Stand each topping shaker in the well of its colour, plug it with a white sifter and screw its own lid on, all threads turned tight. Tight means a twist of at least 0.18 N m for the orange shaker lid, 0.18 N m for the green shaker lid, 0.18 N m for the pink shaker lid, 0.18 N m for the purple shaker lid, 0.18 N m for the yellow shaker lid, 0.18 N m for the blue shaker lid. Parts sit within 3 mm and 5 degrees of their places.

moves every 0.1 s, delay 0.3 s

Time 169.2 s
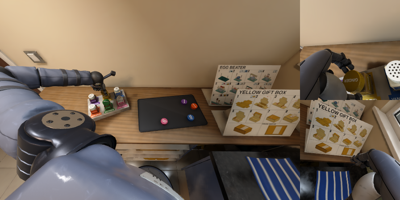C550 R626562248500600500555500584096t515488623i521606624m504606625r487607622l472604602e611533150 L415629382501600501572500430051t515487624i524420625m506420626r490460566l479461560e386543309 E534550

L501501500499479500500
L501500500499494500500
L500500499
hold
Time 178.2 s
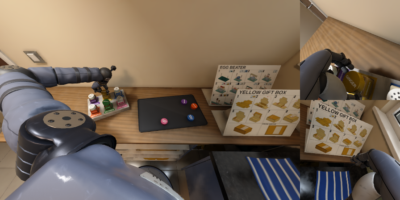C550 R626562248500600500555500584096t515488623i521606624m504606625r487607622l472604602e611533150 L414629382500600501597500474051t515487624i524420625m506420625r490460566l478461559e391550317 E534550

hold
Lt500496500i500504500m500504500
Lt500495500i500505500
Lt500495500i500505500m500504500
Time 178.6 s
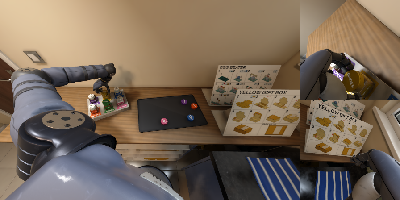C550 R626562248500600500555500584096t515488623i521606624m504606625r487607622l472604602e611533150 L415629382500600500600500501051t515487624i524420625m506420625r490460566l478461559e395554321 E534550

Lt500495500i500505500m500504500
Lt500496500i500505500m500504500
Lt500501500i500501500m500501500
Lt501490498i499505499m500504499r500500499
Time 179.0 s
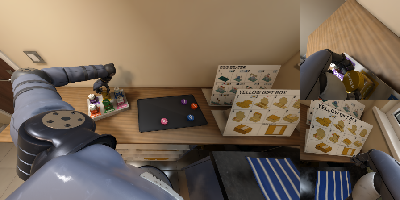C550 R626562248500600500555500584096t515488623i521606624m504606625r487607622l472604602e611533150 L415629382500600500600500501043t515483624i524424625m506424625r490460566l478461559e395554321 E534550

Lt502478495i499510498m500508498r500500497l501500498
L500500500500502500500t503470492i498514497m500512496
L500500500500513500500m500512496r500500497l501499497
L500500500500527499500t502472492i498516496m500514496r500500497
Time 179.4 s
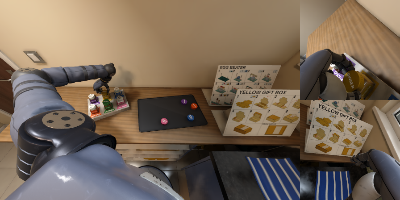C550 R626562248500600500555500584096t515488623i521606624m504606625r487607622l472604602e611533150 L415629382500600500600500501040t515481624i524427625m506426625r490460565l478461559e395554321 E534550

L500500500500539499500t502472492l501500498
L500500500500546500500r500500497l500500498
L500500499500549500500
L500500499501549500500r500499497l500500498
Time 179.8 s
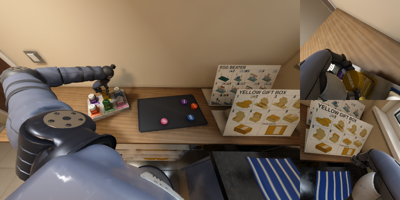C550 R626562248500600500555500584096t515488623i521606624m504606625r487607622l472604602e611533150 L415629382501600500596499473038t515479624i523427625m506427625r490460561l479460556e392551318 E534550

L500500500501549500500e488475475
L500500500500548499500r500499498l500499498
L500500500500543499500
L500501499500538499500
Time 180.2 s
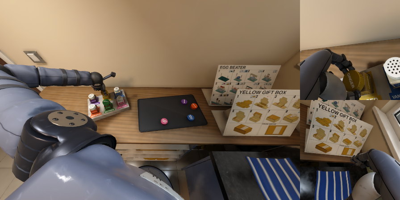C550 R626562248500600500555500584096t515488623i521606624m504606625r487607622l472604602e611534150 L415630381500600500552500415038t515480624i524427625m506427625r490459558l479460553e385539308 E534550

L500500499500532499500r499499499l500499499
L500500500500522500500
L500500500500513500500
L500500500500509499500t501476494i499513497m499511497r500499499e507491508
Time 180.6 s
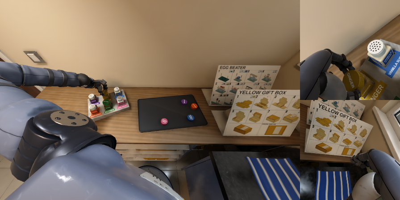C550 R626562248500600500555500584096t515488623i521606624m504606625r487607622l472604602e611533150 L415630381500600500492500400038t515480624i524427625m506427625r490459557l478459552e384532302 E534550

L498500500500508500500t501480495i499511498m499509497e500500500
L499500500500509501500e492513491
L500500499500510500500
L501500499500510500500t500480495
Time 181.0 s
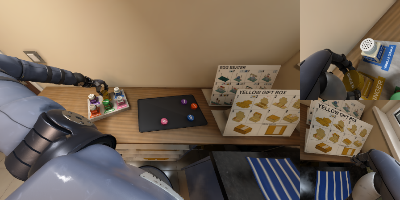C550 R626562248500600500555500584096t515488623i521606624m504606625r487607622l472604602e610533149 L414630381501600500472500404038t515480624i524427625m506427625r490457556l478458551e386526305 E534550

L500500500500510500500
L501500500500510500500
L500500499500510500500
L500500499499516500500
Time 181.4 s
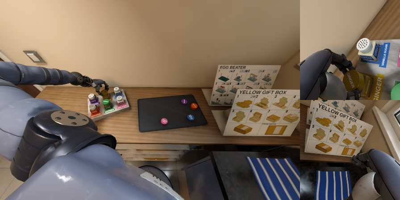C550 R626561248500600500555500584096t515488623i521606624m504606625r487607622l472604602e611534150 L415629381500600500458500409038t515480624i524427625m506427625r490457556l478458551e384531301 E534550

L500500499499524501500
L499500500500529500500
L499500500501529500500
L500500500501525500500
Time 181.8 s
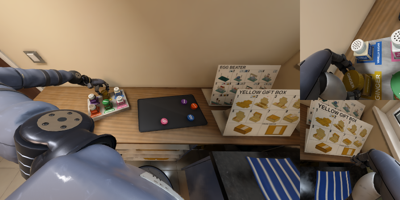C550 R626562248500600500555500584096t515488623i521606624m504606625r487607622l472604602e611534150 L415630381500600500440500420038t515480624i524427625m505427625r490457556l478458551e381537299 E534550

L500500499500522500500
L500500499500521500500
L500500500500520501500
L500500500500520501500
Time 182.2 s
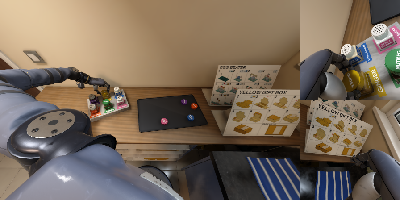C550 R626561248500600500555500584096t515488623i521606624m504606625r487607622l472604602e611533150 L415630381501600500414501450038t515480624i524427625m505427625r490457556l478458551e382544303 E534550

L499500500500521500500t500479495i499512497m501510497
L499500500500521500500t500476494i499514497m501512497
L500500500500516500500t500473492i499516496m500513496
L500500499499508500500t499472492
